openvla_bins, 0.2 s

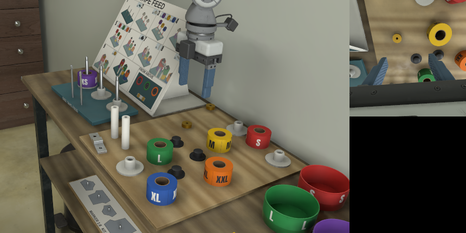R 47 -73 952, -8 89 45, 61 40 -68, 75. Camera 1319, 7 -89 -45

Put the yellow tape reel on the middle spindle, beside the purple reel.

151 156 119 128 128 128 174
